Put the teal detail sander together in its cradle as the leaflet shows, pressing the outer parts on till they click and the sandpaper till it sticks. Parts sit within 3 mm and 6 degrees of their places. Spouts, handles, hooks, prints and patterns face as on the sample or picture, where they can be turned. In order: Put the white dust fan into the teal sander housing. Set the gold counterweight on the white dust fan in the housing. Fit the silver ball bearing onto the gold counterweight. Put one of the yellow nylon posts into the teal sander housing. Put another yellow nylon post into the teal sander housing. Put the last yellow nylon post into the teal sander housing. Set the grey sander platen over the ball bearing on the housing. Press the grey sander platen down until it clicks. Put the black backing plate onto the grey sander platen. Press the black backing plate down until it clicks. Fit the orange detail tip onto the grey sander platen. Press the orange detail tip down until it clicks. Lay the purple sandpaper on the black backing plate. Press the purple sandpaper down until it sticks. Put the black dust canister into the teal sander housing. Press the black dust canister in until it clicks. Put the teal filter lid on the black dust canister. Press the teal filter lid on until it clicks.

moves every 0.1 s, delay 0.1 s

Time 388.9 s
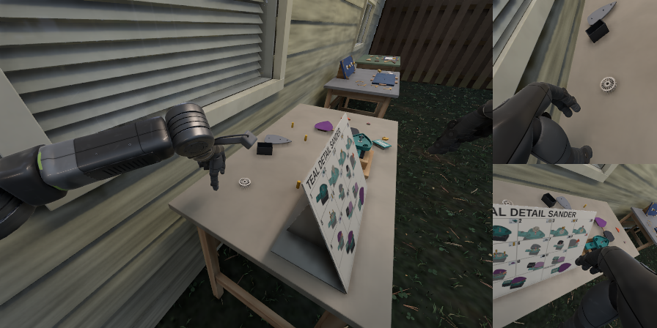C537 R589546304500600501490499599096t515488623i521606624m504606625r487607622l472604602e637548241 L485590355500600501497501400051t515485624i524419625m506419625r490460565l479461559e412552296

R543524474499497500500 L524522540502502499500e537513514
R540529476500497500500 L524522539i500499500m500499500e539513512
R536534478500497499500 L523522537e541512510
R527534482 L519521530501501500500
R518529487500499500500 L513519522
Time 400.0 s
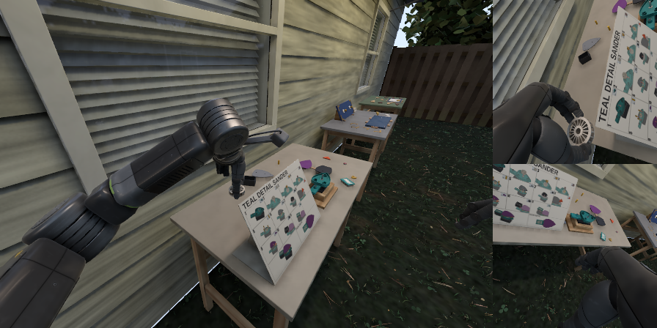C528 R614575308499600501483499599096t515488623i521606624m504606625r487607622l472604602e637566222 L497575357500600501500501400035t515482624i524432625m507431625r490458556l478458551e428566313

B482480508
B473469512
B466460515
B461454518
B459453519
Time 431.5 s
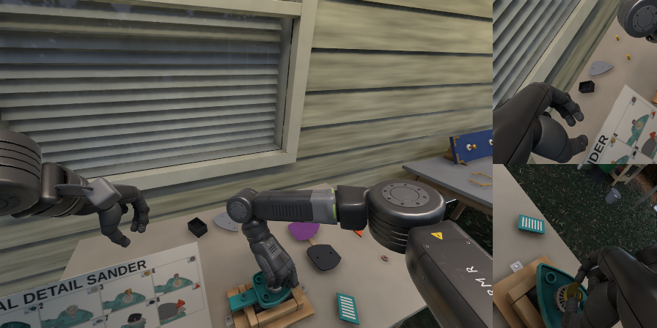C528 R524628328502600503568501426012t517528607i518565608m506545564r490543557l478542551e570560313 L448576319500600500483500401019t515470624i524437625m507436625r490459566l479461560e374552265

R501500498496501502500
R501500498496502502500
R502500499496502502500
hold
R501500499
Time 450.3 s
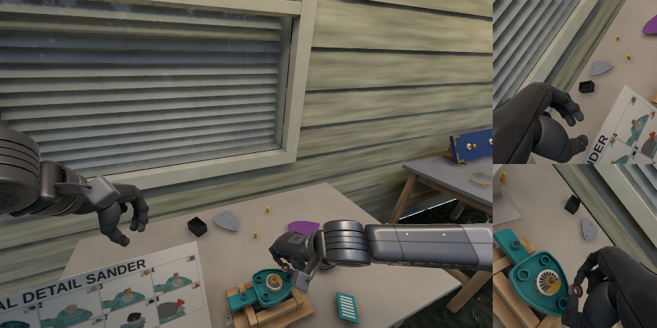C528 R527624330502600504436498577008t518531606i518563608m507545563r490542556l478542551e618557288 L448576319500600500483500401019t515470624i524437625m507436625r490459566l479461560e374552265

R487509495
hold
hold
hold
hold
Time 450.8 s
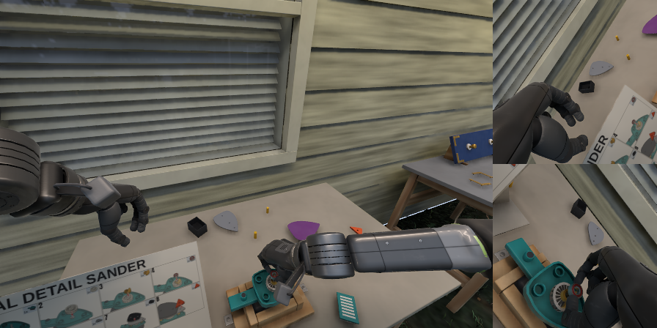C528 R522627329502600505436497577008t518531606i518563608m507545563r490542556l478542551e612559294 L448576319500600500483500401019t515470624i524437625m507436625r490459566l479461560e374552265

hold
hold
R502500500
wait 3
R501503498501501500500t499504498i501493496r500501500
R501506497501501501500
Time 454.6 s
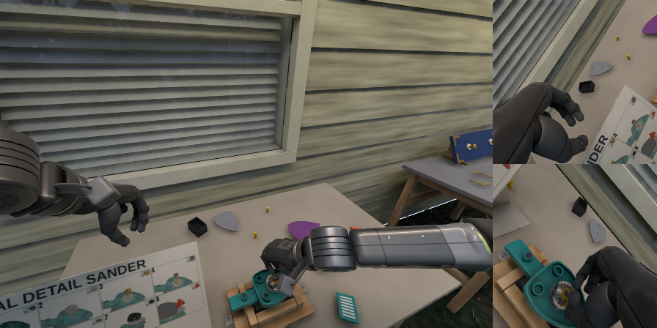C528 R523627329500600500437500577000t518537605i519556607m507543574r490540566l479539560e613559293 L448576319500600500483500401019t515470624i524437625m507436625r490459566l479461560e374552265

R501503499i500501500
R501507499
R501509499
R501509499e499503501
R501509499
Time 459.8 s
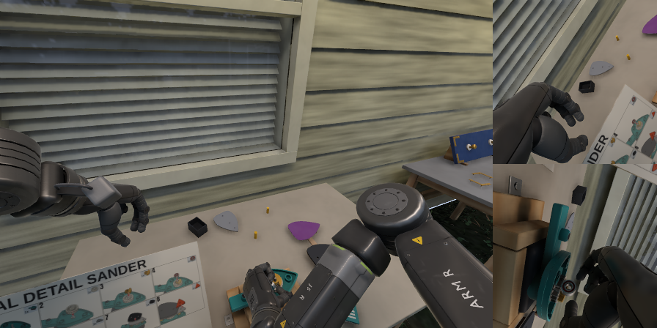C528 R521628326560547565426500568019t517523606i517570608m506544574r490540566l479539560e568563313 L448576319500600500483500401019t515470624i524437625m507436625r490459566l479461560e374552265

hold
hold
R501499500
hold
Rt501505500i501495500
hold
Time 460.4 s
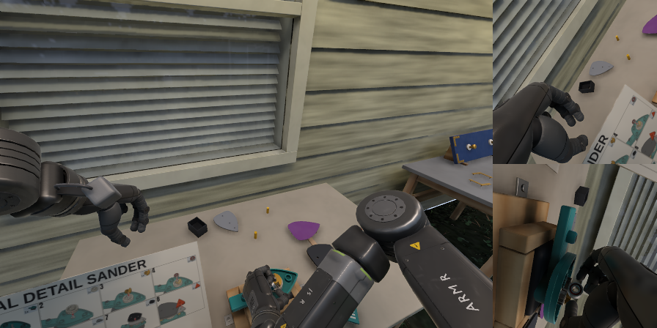C528 R521630326560547565426500567018t517524606i517570608m506544574r490540566l479539559e569566313 L448576319500600500483500401019t515470624i524437625m507436625r490459566l479461560e374552265

Ri501495500
Rt500502500i500495500
Ri500495500
Rt500502500i500495500
Rt500501500i500499500
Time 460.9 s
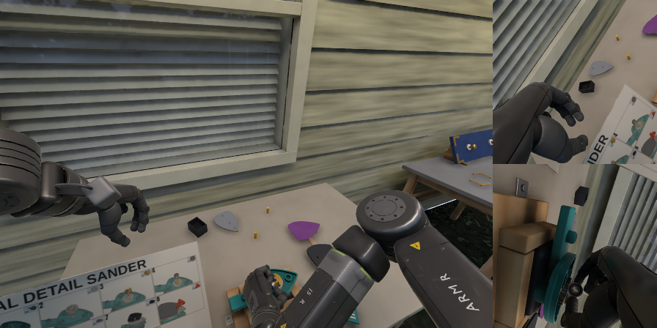C528 R521630326560547565426500567010t517529606i518563608m506544574r490540566l479539560e569566313 L448576319500600500483500401019t515470624i524437625m507436625r490459566l479461560e374552265

Rt500501499i500498499m500500499r500500499
Rt500503498i501496498m500500497r500500497l500500498
Rt500505498i501494497l501500497
Rm500500497r500500497
Rt500506498i501493497m500500497r500500497l501501497
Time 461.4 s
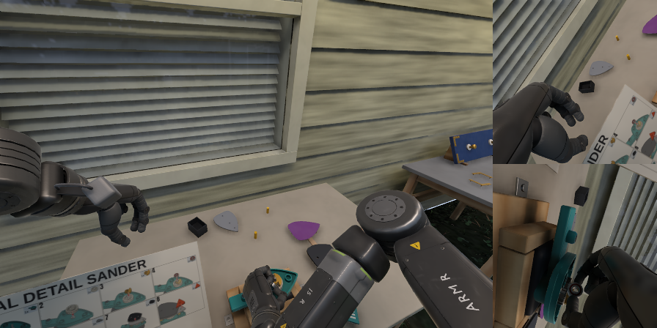C528 R521630326560547565426500567008t517530606i518562608m506544571r490540563l479539557e569566313 L448576319500600500483500401019t515470624i524437625m507436625r490459566l479461560e374552265

Rm500500497r500500497
Rm500500497r500500497l500500498
Rt501505498m500500497r500500497l500500498
hold
R501496499m500500497r500501498l500501498
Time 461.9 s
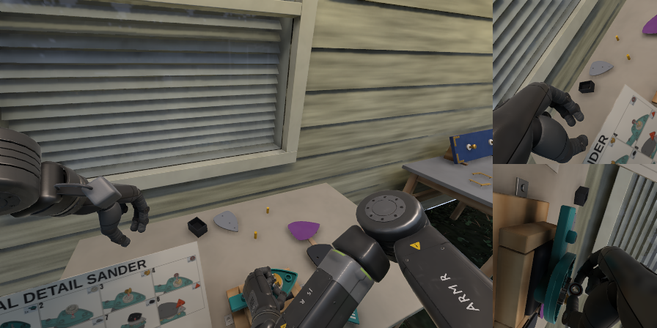C528 R521630326560547565426500567007t518531606i518562608m506544567r490540559l479540554e569566313 L448576319500600500483500401019t515470624i524437625m507436625r490459566l479461560e374552265

R501493500e506502499
R501492500498500502500e514504498
R502495500495500505500m500501498r499501499l500501499e520504497
R502495500491500509500
R502494501489499511500
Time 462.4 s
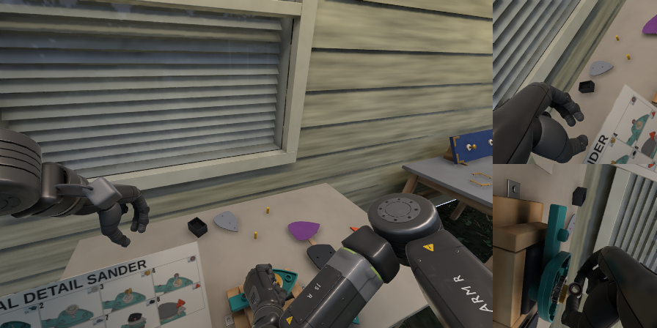C528 R521628326557553563426500568007t518531607i518562608m506544563r490541557l478541552e574567312 L448576319500600500483500401019t515470624i524437625m507436625r490459566l479461560e374552265

R502492501487499513500r500501499l500500499
R502493501486499514500
R502493502486500514500
R503494502486500514500
R503496502486500514500
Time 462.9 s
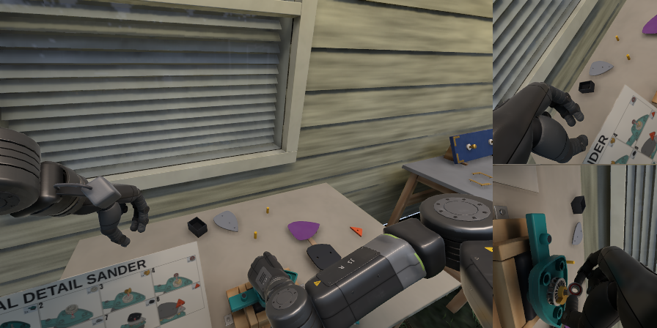C528 R521626327542578547426499567008t518531607i518562608m506545563r490542556l478541551e591563307 L448576319500600500483500401019t515470624i524437625m507436625r490459566l479461560e374552265

R503497502486499514500
R503498502486499514500e531497482
R503498502486500514500
R503498503486500514500
R503499503486499514500
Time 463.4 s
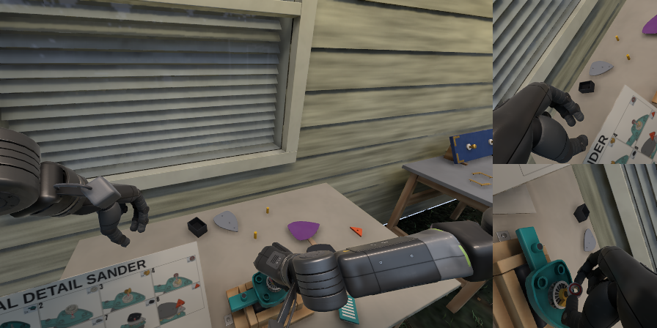C528 R521625327520595526426497567008t518531607i518562608m506545563r490542556l478541551e606562299 L448576319500600500483500401019t515470624i524437625m507436625r490459566l479461560e374552265

R504499502486499514500
R503500502486500514500
R503501502486500514500e514499487
R503502503486500514500
R503502503486500514500
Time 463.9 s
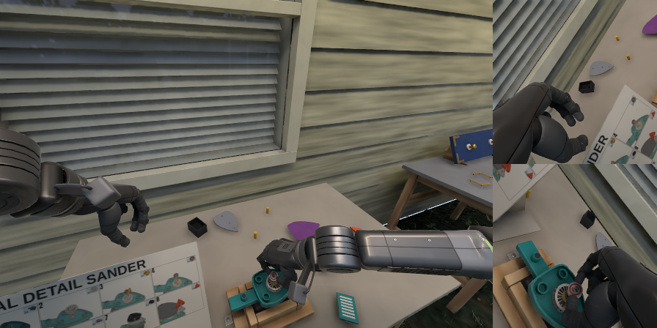C528 R522626328495600501426496567008t518531607i518562608m506545563r490542556l478541551e616563291 L448576319500600500483500401019t515470624i524437625m507436625r490459566l479461560e374552265

R502503502486499514500
R502503502486499514500
R502503501487500513500
R502502501489500511500
R502501501492500509500
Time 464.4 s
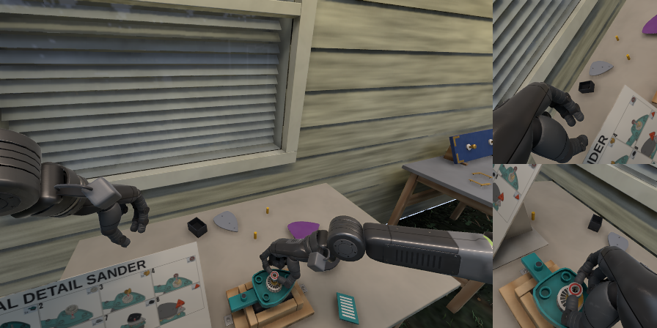C528 R522628328472593477427494568008t518531607i518562608m506545563r490542556l478541551e620565287 L448576319500600500483500401019t515470624i524437625m507436625r490459566l479461560e374552265

R501500500495500505500
hold
hold
hold
hold
hold
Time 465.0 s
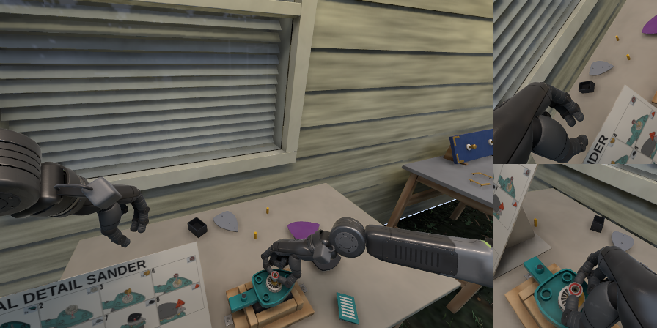C528 R522628328466590472427494568008t518531607i518562608m506545563r490542556l478541551e621569286 L448576319500600500483500401019t515470624i524437625m507436625r490459566l479461560e374552265

R500499499
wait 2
R499502499498500501500
R499504499497499501500
R500506499
R501505500
R501505500
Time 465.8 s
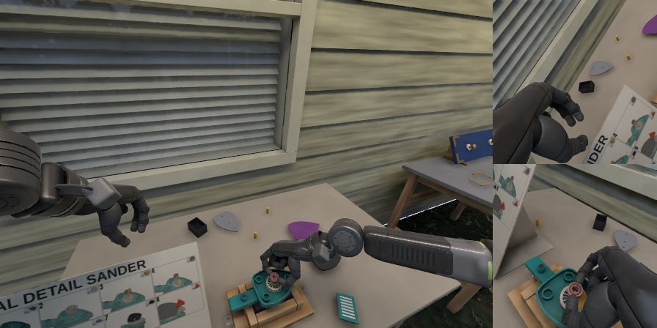C528 R521630328466589469427495568008t518531607i518562608m506545563r490542556l478541551e620570286 L448576319500600500483500401019t515470624i524437625m507436625r490459566l479461560e374552265

R500504499
R500503499
hold
hold
R500501499t499502499i500496499
R500500499t499500500i500499500
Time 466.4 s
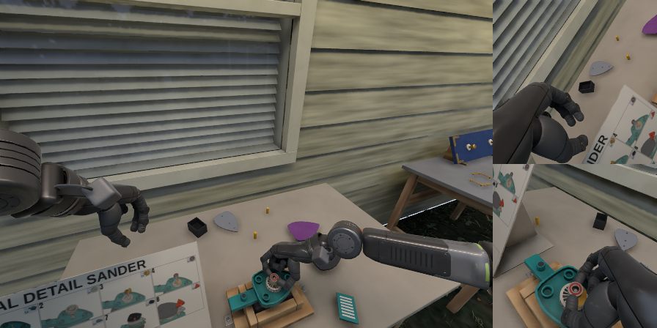C528 R521631328466589469427495568007t519531606i518561607m506545563r490542556l478541551e620571286 L448576319500600500483500401019t515470624i524437625m507436625r490459566l479461560e374552265

Rt500499500i500501500
Rt500498500i500501499
Rt500497501i500502500
Rt500496501i500503500
Rt499493501i499507500m500499504r500500503l500500502
Rm500498507r500499504l500499503
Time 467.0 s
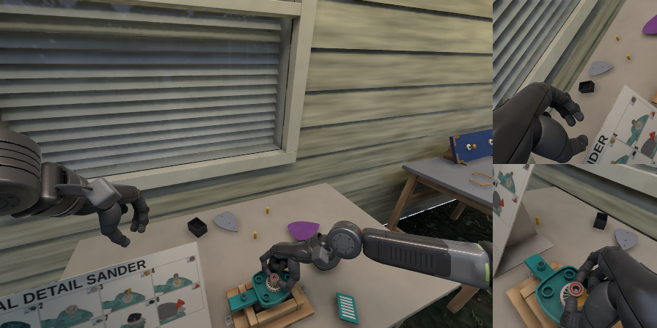C528 R521631328466589469427495568012t518528607i518564608m506545563r490542556l478541551e620571286 L448576319500600500483500401019t515470624i524437625m507436625r490459566l479461560e374552265

Rt498494500m500499509r500497505l501498506
Rt498494499i500504500r500499506
Rt498494499i500503500m500501504l500500503
Rt499498499r500501503l500500502
Rt500502500m500500502r500500502l500500502
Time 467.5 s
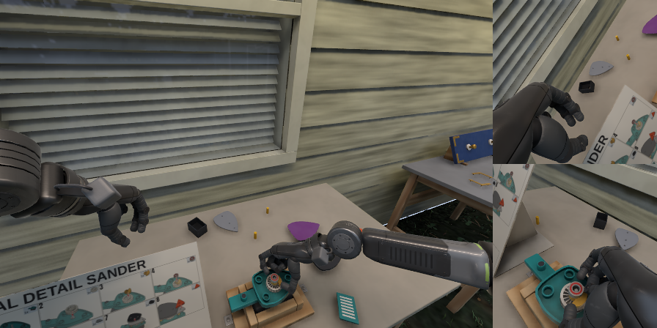C528 R521631328466589469427496568024t516519606i517572607m506543572r490540564l478540557e620571286 L448576319500600500483500401019t515470624i524437625m507436625r490459566l479461560e374552265

Rr500500502
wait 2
R500494499
R501489499
R501488500501500499500
R500490500502500497500
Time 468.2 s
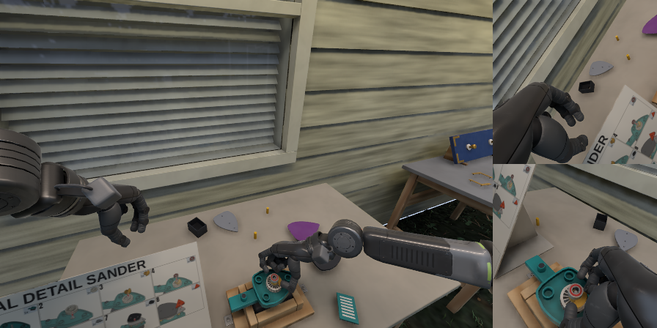C528 R521629328466589469427495568023t516520606i517573607m506543574r490540566l478540559e620570286 L448576319500600500483500401019t515470624i524437625m507436625r490459566l479461560e374552265

R499494499506500493500e497482505
R499496498509500490500
R500497498511500488500
R500498499512500487500
R500498499513500486500
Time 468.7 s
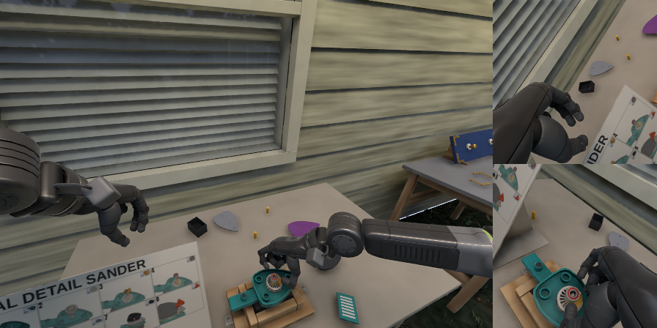C528 R522626328478595479426497568023t516520606i517573607m506543574r490540566l478540559e619562288 L448576319500600500483500401019t515470624i524437625m507436625r490459566l479461560e374552265

R500498499513500486500
R500498499511500489500
R500498500508500492500
R500498500504500496500
hold
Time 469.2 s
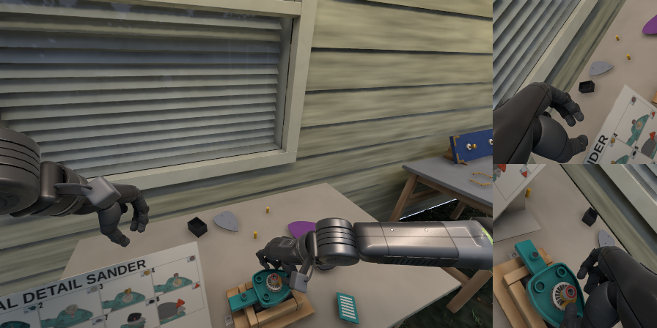C528 R523626329498600499426500567023t516520606i517573607m506543574r490540566l478540559e615558291 L448576319500600500483500401019t515470624i524437625m507436625r490459566l479461560e374552265

hold
Rt500501500i500497500
Rt500503500i500495500
Rt501504500
Rt501504500i501495500
Rt501503500i501495500
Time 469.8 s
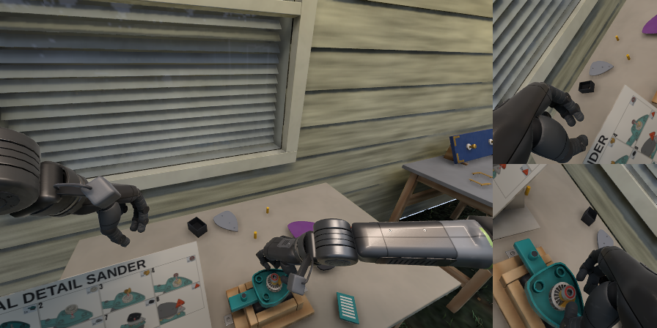C528 R522626329500600500426500567018t516523606i517569607m506543574r490540566l478540559e614558292 L448576319500600500483500401019t515470624i524437625m507436625r490459566l479461560e374552265

Rt500502500
Rt500503500i500495500
Rt500503500i500495500
Rt500504500
Rt501504500i501495500
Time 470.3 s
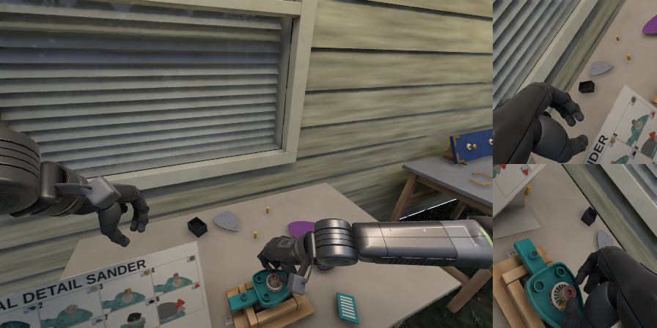C528 R522626329500600500426500567010t517528606i518562608m506543574r490540566l478540559e615558292 L448576319500600500483500401019t515470624i524437625m507436625r490459566l479461560e374552265

Rt500504500
Rt500504500i500497500
Rt500504500
Rt500504500
Rt500503500
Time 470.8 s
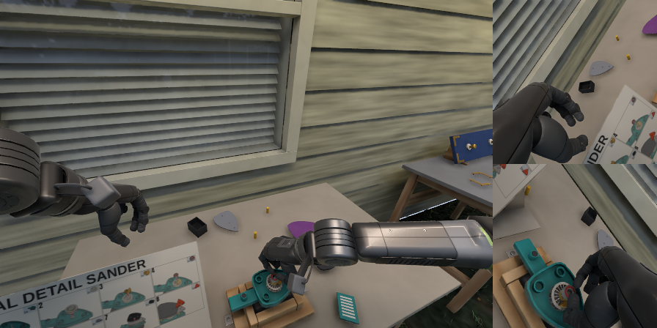C528 R522626329500600500426500567001t517534606i518557608m506543574r490540566l478540559e615558292 L448576319500600500483500401019t515470624i524437625m507436625r490459566l479461560e374552265

Rt500499500
Rt501501499i501496499m500500499r500500499
Rt500501500i500499500m499500500r500499500
Rt500502499i500498499r500500499
Rt500505498i500496498m500500498r500500498l501500498
Rt500499500i500501500m501500500r500500501l501499501
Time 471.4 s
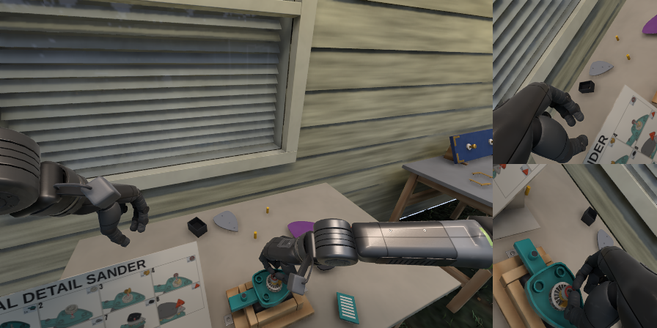C528 R522626329500600500426500567000t518537606i519555607m506543574r490540566l478540559e615558292 L448576319500600500483500401019t515470624i524437625m507436625r490459566l479461560e374552265

Rt500500501m500500501r500500501
hold
Ri500501501
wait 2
R501503500
R501506500
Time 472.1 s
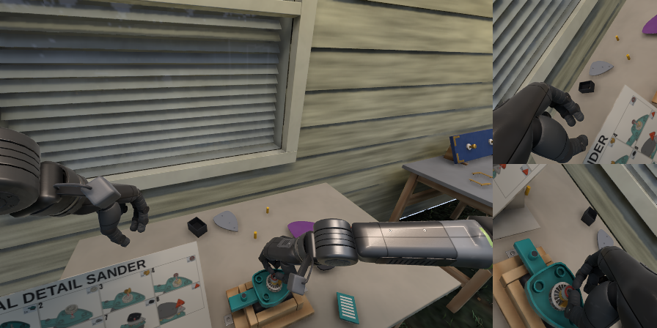C528 R522626329500600500426500567000t518537606i519556608m506543574r490540566l479539560e615558292 L448576319500600500483500401019t515470624i524437625m507436625r490459566l479461560e374552265

R501508499
R501508499
R502509499500500499500
R502512498i499501501
R503514498t500499502
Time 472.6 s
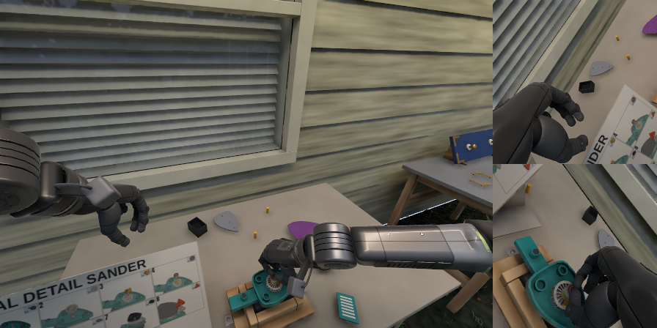C528 R522628329499600501426499567000t518539605i519555607m506543574r490540566l479539560e614560292 L448576319500600500483500401019t515470624i524437625m507436625r490459566l479461560e374552265

R503514499t500499501i499500501m500500499l500500499
R503513499t501501500i500498500m500500497r500500498l500501498
Rt501504499i501496500r500500497l501500497
Rt501505499i501495500m500500497r500500497l501500497
Ri501495500m500500497r500500497l501500497
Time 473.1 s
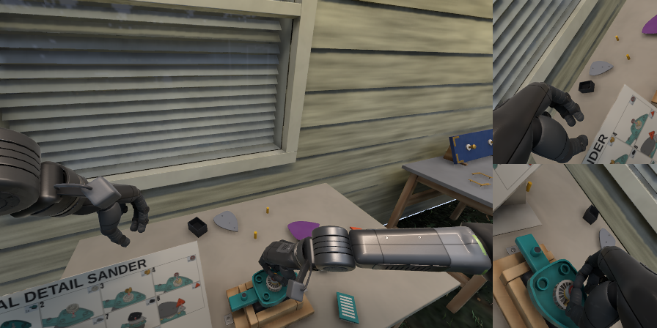C528 R522630330499600501426499567000t518541603i519554604m506543572r490540564l479539558e614561293 L448576319500600500483500401019t515470624i524437625m507436625r490459566l479461560e374552266

R504511497i500497501m500500497r500500497
Rm500500497r500500497l500500498
Rt501502500m500500497r500500497l500500498
R503506498i500498501m500500497l500500498
R503497498t501501501m500500497r500501497l500501498e500493500
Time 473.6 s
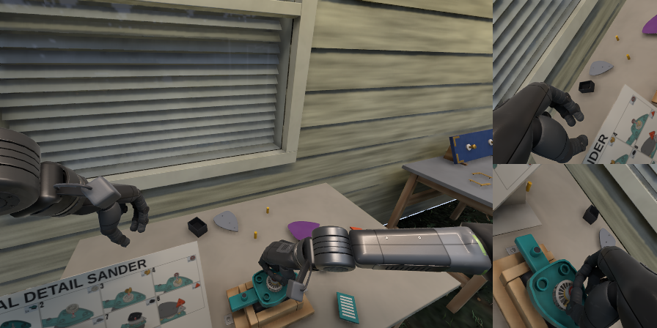C528 R522630329499600501426499567000t518541603i520553604m506543568r490540560l479539554e615561293 L448576319500600500483500401019t515470624i524437625m507436625r490459566l479461560e374552266

R502487499m500500497
R501478500t500497503i499503503m500500509r500500507l500500507
R500479499l500499507
Ri499503502r499502505
R500496499m500501502r500500502
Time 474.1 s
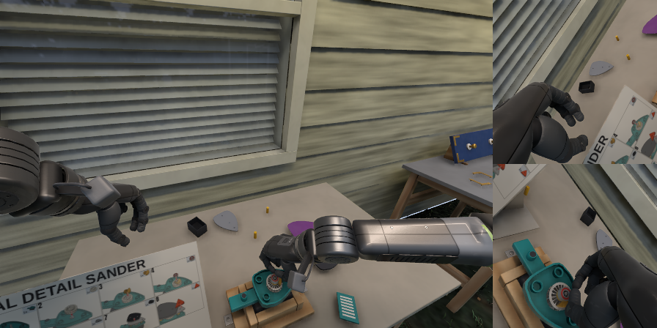C528 R523624329500600500426500567000t518539606i519555607m506543572r491540564l479539558e614556292 L447576319500600500483500401019t515470624i524437625m507436625r490459566l479461560e374552265

Rr500500501
hold
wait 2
Rt500499501i500502502m500500501
Rt500492508i498511511m499499510
Rt500476517i500529518m498512533
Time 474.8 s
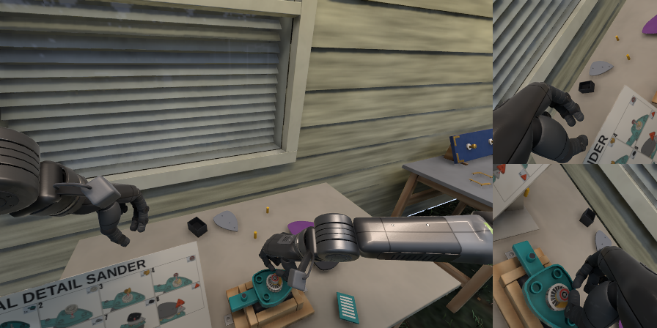C528 R523623329500600500426500567000t518538607i519557609m506543575r490540566l479539559e615556292 L448576319500600500483500401019t515470624i524437625m507436625r490459566l479461560e374552265

Rt500458516i503541513m498541547
Rt498460508i503535504m499555539
Rt498474500i505518499m502545518
Rt498489498m502524503
Rt499495499i503503500m502513500
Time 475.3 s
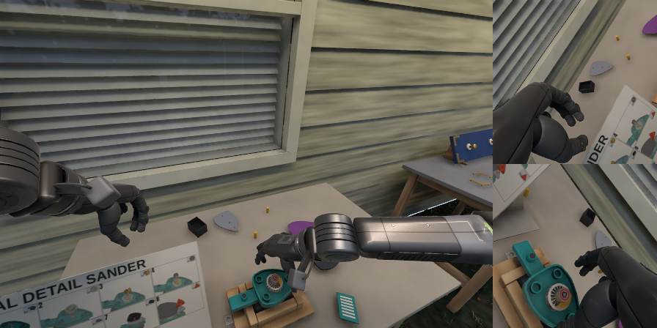C528 R523623329500600500426500567094t516491624i522603625m505596626r490540566l479539559e615556292 L448576319500600500483500401019t515470624i524437625m507436625r490459566l479461560e374552265

Ri501503499m501508499
hold
hold
hold
R502489504500501500500t499505501i500497501m500498500
R504478512t499511501i500489501m500492500
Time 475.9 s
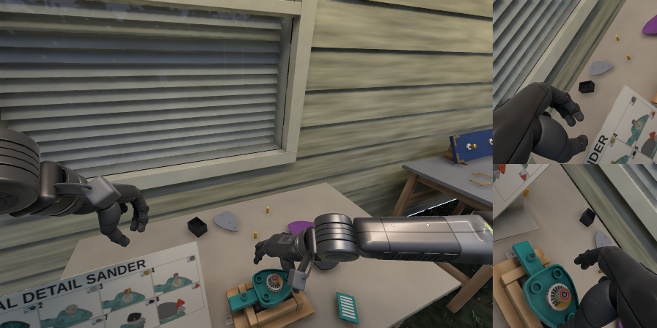C528 R523623329500600500426500567096t516488623i523606624m507606625r490540566l479539559e615556292 L448576319500600500483500401019t515470624i524437625m507436625r490459566l479461560e374552265

R502476528501502500500t500516501i500484501m500487500
R498483543500503500500t500513500i500487500m500487500e485488512
R494493553500504500500t500512500i500488500m500487500
R492502557500504500500t500513500i500487500m500488500
R490512556500503500500t500515500i500487500m500488500
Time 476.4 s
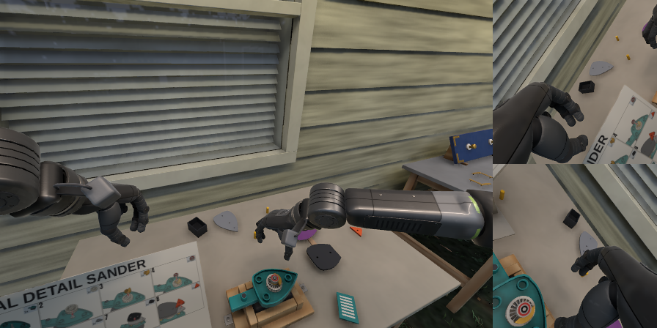C528 R522615345500600500429500571069t515506624i523588625m507591625r490540566l479539559e609551295 L448576319500600500483500401019t515470624i524437625m507436625r490459566l479461560e374552265

R490517554501503501500t500513500i500488500m500488500e468514522
R490524550501503500500t500510500i500488500m500488500e466519521
R490530547501504500500t500509500i500491500m500488500e465524519
R490537542501504500500t500502500i500495500m500494500e463527517
R491538536t500503500i500498500m500495500
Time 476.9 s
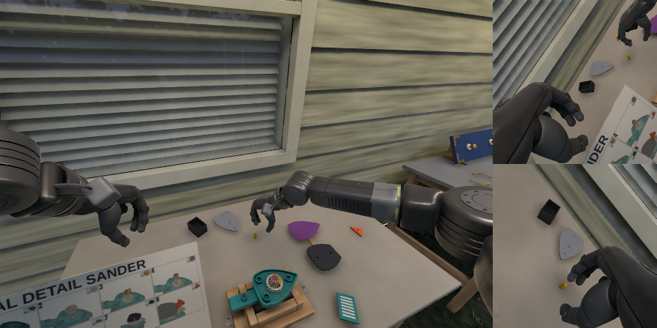C528 R517625372500600499433501574031t515524624i523568625m507571625r490540566l479539559e592560306 L448576319500600500483500401019t515470624i524437625m507436625r490459566l479461560e374552265

R493535525501502500500t500501500m500499500
R496530516501502500500t500507498i500497499m500497499r500500499l500500499
R498517507t500501500i501500500m499500500r500500501l501500500
R500506501t500506499i500497500m500497500r500500499l500500499
Rt500498501i500501501m500499501r500500501l500500501
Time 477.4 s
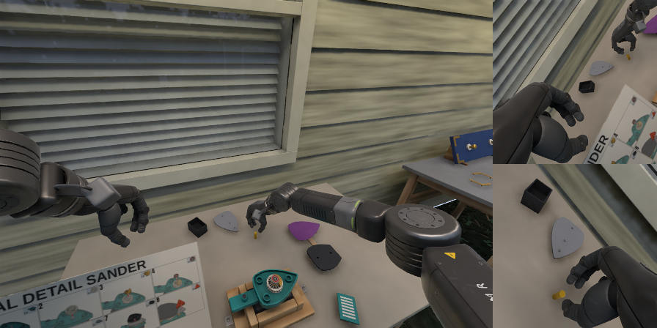C528 R514641385500600499436501577022t515529623i523565625m506567624r490540565l479539559e580572310 L448576318500600500483500401019t515470624i524437625m507436625r490459566l479461560e374552265

Rt500503500i500498500m500498500r499500500l500501500
Rt500497501i500501500m500501500r500500501l500500501
R501503499i500501500
R501508499
R500512499t500499500
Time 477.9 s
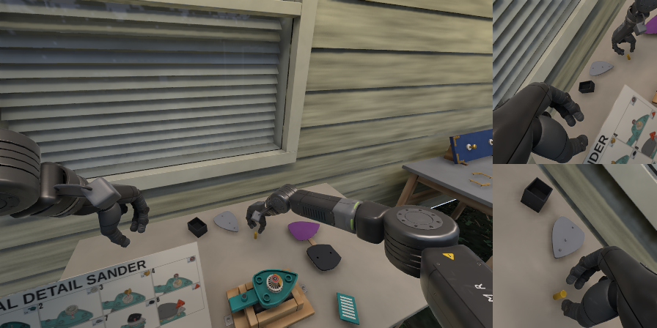C528 R514642385500600500436500577023t515528625i524565625m506566625r490540566l478539560e579572310 L448576319500600500483500401019t515470624i524437625m507436625r490459566l479461560e374552265

R500512499
R501511499
R501510499
R501508499
R501504499
